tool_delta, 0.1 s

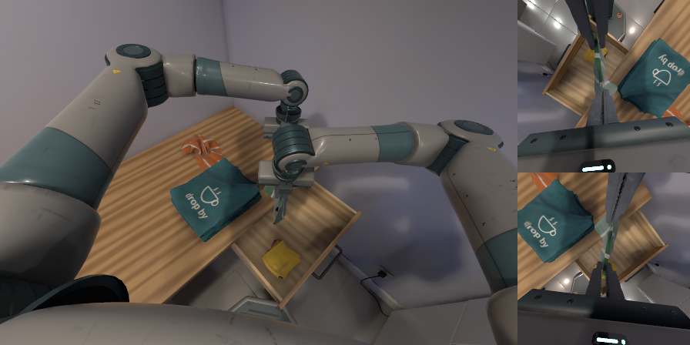R 66 529 326, 1 98 21, 100 0 -7, 9. L 76 531 443, -2 99 -13, -100 -1 6, 3. Base. Head 10 52. Camera 1649, 0 79 61, 100 0 0

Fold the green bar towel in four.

R499500500500500500496 L499500501500500500497 B496485460 E500500
